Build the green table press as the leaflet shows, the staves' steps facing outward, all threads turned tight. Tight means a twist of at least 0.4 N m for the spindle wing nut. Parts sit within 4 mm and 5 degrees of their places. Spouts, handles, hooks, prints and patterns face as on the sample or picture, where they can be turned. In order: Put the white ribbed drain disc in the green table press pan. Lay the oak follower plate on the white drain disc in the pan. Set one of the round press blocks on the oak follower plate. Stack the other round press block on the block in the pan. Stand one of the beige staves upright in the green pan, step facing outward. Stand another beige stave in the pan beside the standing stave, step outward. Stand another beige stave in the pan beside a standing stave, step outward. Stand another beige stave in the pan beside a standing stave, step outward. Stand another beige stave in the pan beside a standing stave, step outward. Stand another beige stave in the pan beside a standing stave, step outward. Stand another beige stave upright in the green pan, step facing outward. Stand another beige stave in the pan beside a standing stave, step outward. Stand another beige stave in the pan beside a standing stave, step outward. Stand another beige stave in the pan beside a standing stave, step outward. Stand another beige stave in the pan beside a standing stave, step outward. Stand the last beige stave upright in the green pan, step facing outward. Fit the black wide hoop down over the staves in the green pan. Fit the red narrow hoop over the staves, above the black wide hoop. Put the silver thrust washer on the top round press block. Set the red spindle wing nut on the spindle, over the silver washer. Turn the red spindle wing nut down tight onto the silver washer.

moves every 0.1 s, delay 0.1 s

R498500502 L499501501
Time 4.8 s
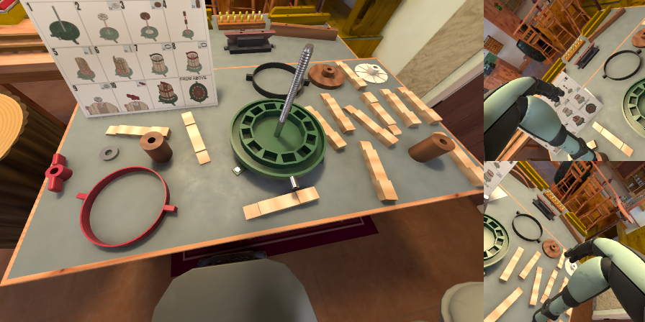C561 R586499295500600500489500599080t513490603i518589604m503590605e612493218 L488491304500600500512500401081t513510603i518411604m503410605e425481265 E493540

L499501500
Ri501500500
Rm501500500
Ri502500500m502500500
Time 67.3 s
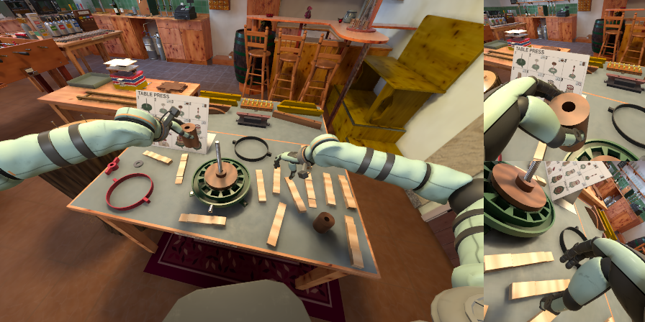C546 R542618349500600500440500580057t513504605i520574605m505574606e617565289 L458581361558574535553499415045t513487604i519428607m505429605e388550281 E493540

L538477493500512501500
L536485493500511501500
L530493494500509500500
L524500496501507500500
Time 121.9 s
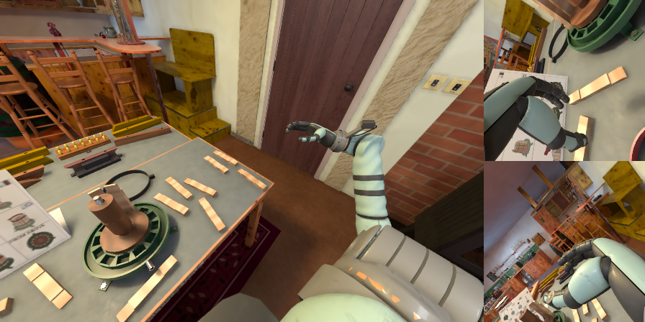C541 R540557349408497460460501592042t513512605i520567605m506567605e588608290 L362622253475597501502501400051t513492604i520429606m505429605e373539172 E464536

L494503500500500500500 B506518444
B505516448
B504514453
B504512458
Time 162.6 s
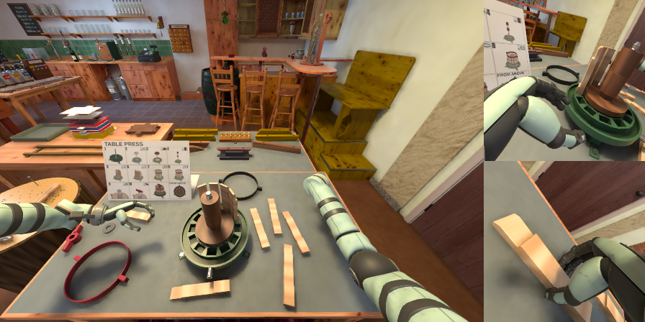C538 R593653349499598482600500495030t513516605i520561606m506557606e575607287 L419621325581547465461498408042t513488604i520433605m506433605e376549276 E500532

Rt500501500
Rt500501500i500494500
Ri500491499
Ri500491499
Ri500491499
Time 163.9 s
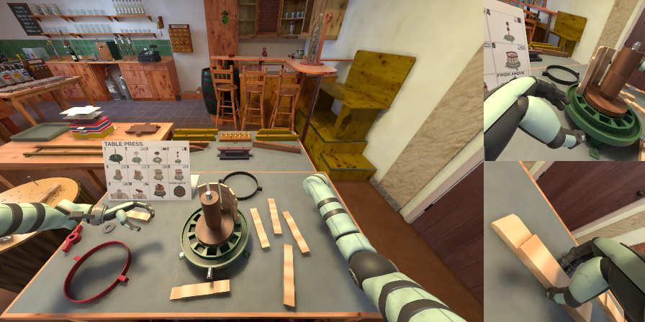C538 R592653348499598482600500495025t512518604i520555605m506555605e575607286 L419621325581547465461498408042t513488604i520433605m506433605e376549276 E500532

R493487502503497504500t502516497i499491498m499494498
R489486501506495506500t502517496
R485487500509493508500t502519495i498489497m500492497
R483489499510491510500t502521494i498488496m500491496
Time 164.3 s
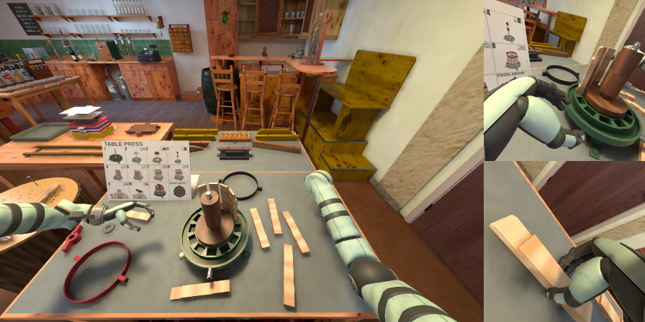C538 R589646348493599488600507501025t512517604i520555606m505555605e574611282 L419621325581547465461498408042t513488604i520433605m506433605e376549275 E500532

R481490499511490511500t502522494m500490496
R481490498511490511500
R481490498511491511500
R482491497511491512500e504513475
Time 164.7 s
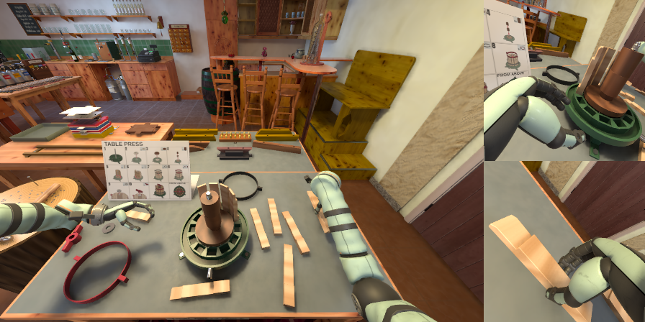C538 R580640347479598503596521518025t512518604i520555606m506555605e574617274 L419621325581547465461498408042t513488604i520433605m506433605e376549276 E500532

R482491496511490512500
R482491496512490511500
R482492496512490511500
R482492496511490511500
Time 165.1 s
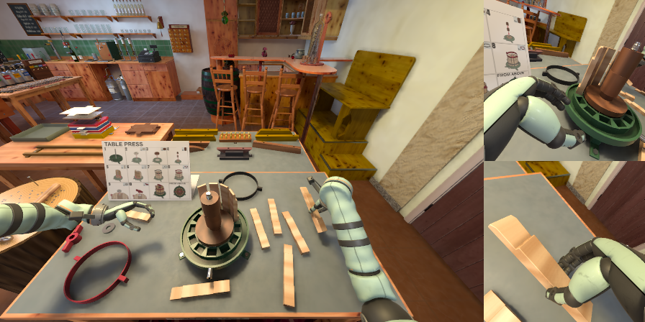C538 R571634345461591516588531536025t512517604i520555606m506555605e577621266 L419621325581547465461498408042t513488604i520433605m506433605e376549276 E500532

R482492495511490511500
R482493495512490511500
R482493495512490511500
R481493494512490512500
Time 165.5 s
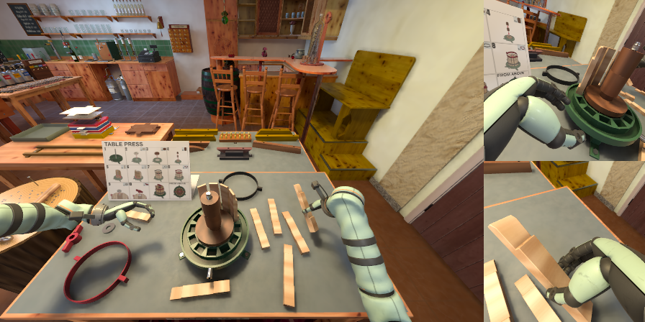C538 R562629342444579524575536555024t512517604i520555606m506555605e580624257 L419621325581547465461498408042t513488604i520433605m506433605e376549276 E500532

R480494494512490512500
R480495494512490511500
R479495494511490511500
R478496495512490511500
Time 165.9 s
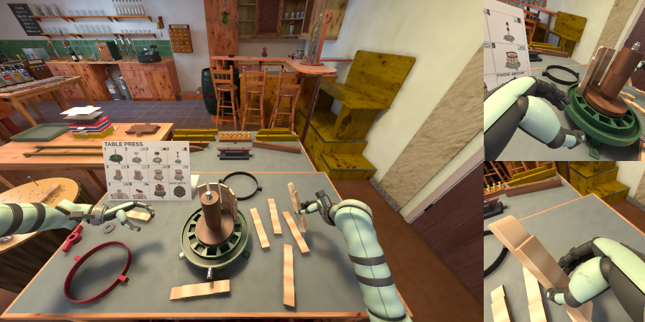C538 R552625339428564528559535573024t512517604i520555606m506555605e580626249 L419621325581547465461498408042t513488604i520433605m506433605e376549276 E500532

R478497495512490511500
R477496494512490511500
R476497494512490510500
R474498495512490511500
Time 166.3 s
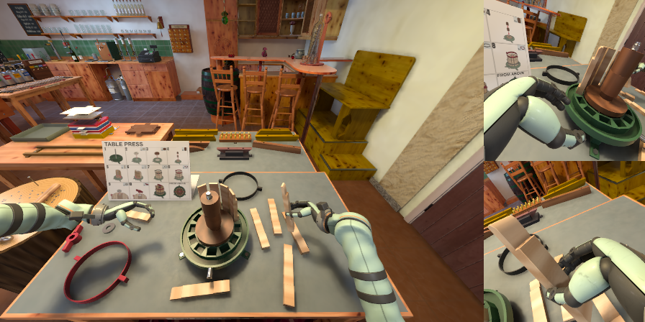C538 R541622336415546526542529586024t512517604i520555606m506555605e578628241 L419621325581547465461498408042t513488604i520433605m506433605e376549276 E500532

R473498495512490511500
R472498495512491510500
R471498495512491511500t504523494e504500485
R470498495512490511500e510499490
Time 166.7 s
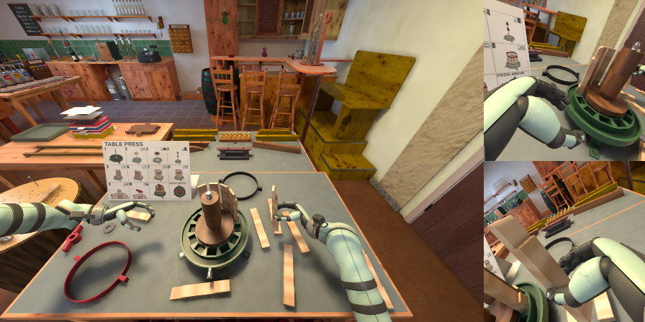C538 R528619333406528519524516596024t512517604i520554606m506555605e574629236 L419621325581548465461498408042t513488604i520433605m506433605e376549276 E500532

R469498495513489510500e503500493
R469499496512490510500
R469501497510492509500
R471502498509493507500t502519495i499490497m499492497e492502498
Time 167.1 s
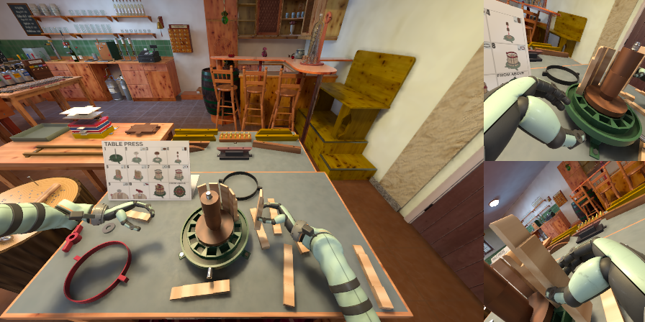C538 R513617330401509508508500600024t513518604i520555606m506555605e575629238 L419621325581548465461498408042t513488604i520433605m506433605e376549276 E500532

R475504499507495504500t503521494i499489497m499491497e498500499
R481506500504497502500t503523493i498488496e502500498
R489506500t503520495i498489497m499492497e504500496
R494506501t502516496i498491497m499493497e505500494
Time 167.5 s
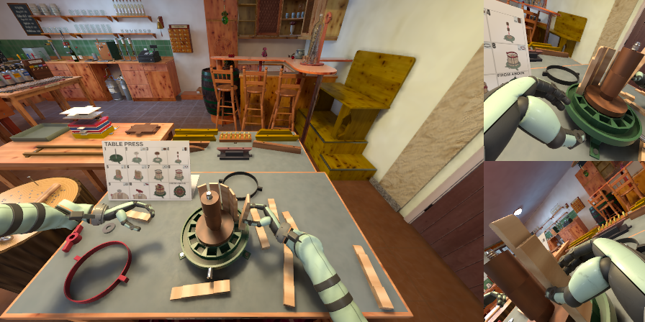C538 R502617329400502501501490599025t513518604i521555606m506555605e573629241 L419621325581547465461498408042t513488604i520433605m506433605e376549276 E500532

Re504500493
R500503501m500494498
hold
hold
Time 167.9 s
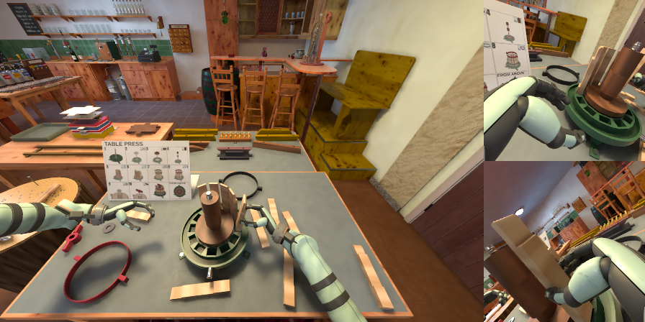C538 R500618328400501501501490599025t513517604i520555606m505555605e573629242 L419621325581547465461498408042t513488604i520433605m506433605e376549276 E500532

R500503503500501502500
R499504504501502502500e500501491
R499506503501501501500e504500492
R501507501e505500491
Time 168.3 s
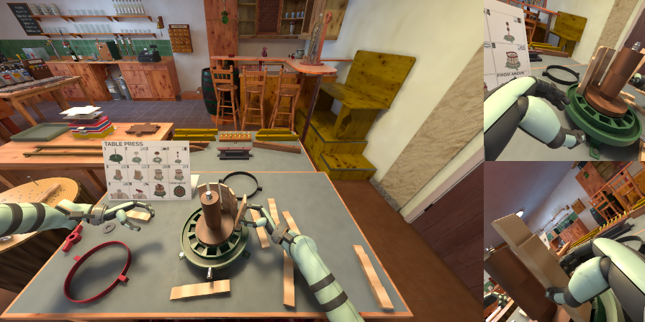C538 R500618329400500502502489599025t513518604i520555606m506555605e572629242 L419621325581547465461498408042t513488604i520433605m506433605e376549276 E500532

R503506498e506500487
R504505495e508500485
R501505499498500496500e515497494
R496506504496499492500e520495505
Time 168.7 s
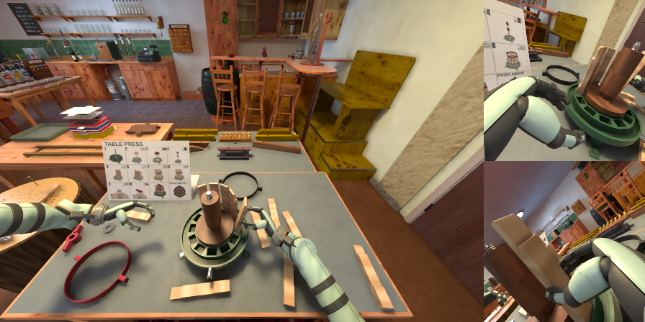C538 R500620328400499502503489599025t513518604i520555606m506555605e574629241 L419621325581547465461498408042t513488604i520433605m506433605e376549276 E500532

R492506507494499490500t502518496m499492497e516495509
R491506509493500489500t503520495i499489497m499491496e503498506
R495504507496500492500t503522494i499488497m499490496
hold
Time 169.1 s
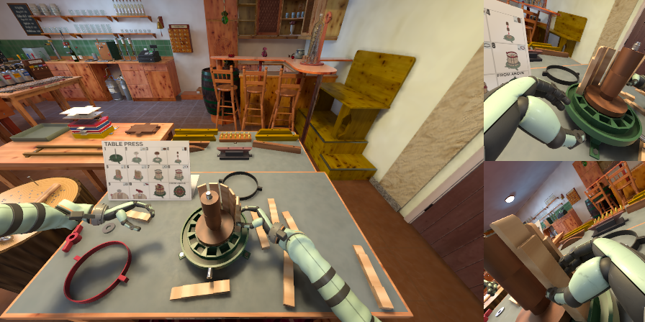C538 R497622330401514501501497600025t512518604i520555606m505555605e579627247 L419621325581548465461498408042t513488604i520433605m506433605e376549276 E500532

hold
hold
R501509502t501517496i499491498m500493498 Lt500503500i500497500m500497500
R501514502t500506499i499497499m500498499 L501502501t500504500i500496500m500496500
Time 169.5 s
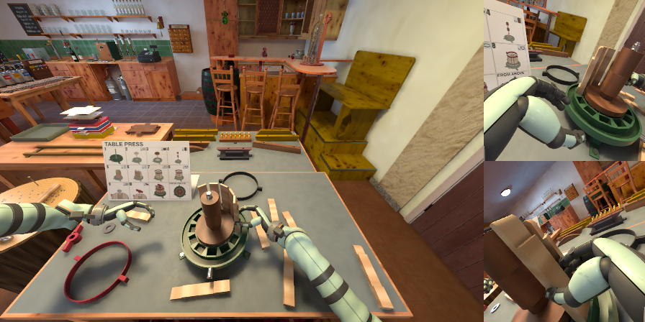C537 R496622330401517501501498600025t513517604i521555606m505555605e578627248 L419621325581547465461498408042t513488604i520433605m506433605e376549276 E500532

R501510502t500499500i500501500m500501500
Rt500499500i500501500m500501500
R503503501t500499500i500502500m500502500 L501502501501502500500
R504502501t500498500i500503500m500503500 L503503500503504500500
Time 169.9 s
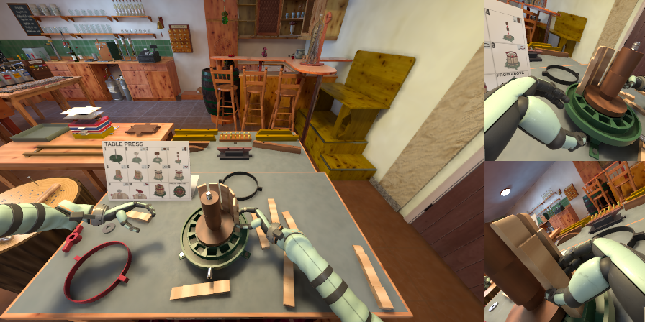C538 R496625330401517501501498600028t512515604i521556606m505556605e579627249 L419621325581547465461498408050t513492604i520430605m506430605e376549276 E500532

R504502502t500495500i500507500m500507500 L506503498505507499500
R504502502t500493500i500511499m500509500 L509504495507509499500
R505502501t500496500i500508499 L511505493509512499500
R506502501t501500500 L513505492511514498500
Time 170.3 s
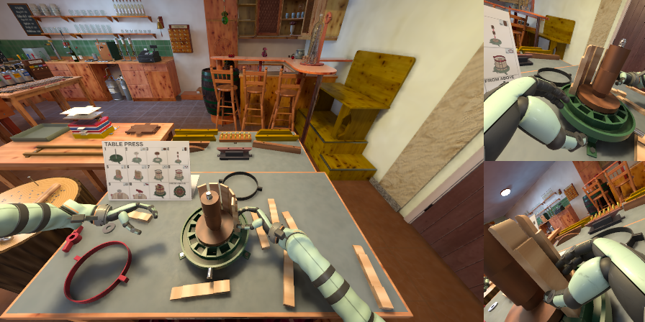C538 R498625330401517501501498600038t512512605i521562606m505562605e580626248 L421622323577549461452506413050t513492604i520429605m506429605e377551277 E500532

R508502502t500502500 L514505491512514498500
R510502502 L514506491511515498500
R511501501t500501500 L515506491511515498500
R511501501i499500500 L515506491511514498500
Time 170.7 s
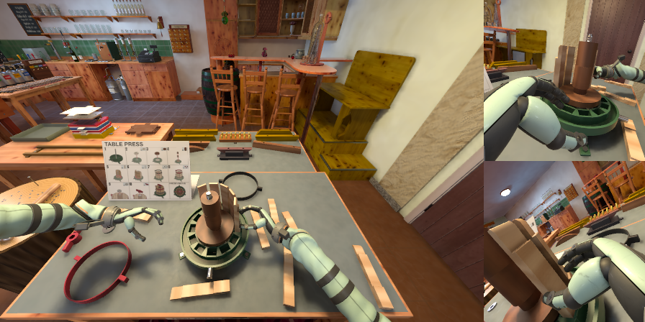C537 R501625330401517501501498600043t513511605i521567605m505566605e583625248 L427623318569555453434522428050t513492604i520429605m506429605e378554279 E500532

R512502501 L514507490511515499500
R514502500 L514507490511515499500
R516501500 L514507490511514498500
R516501501 L514507490511515498500
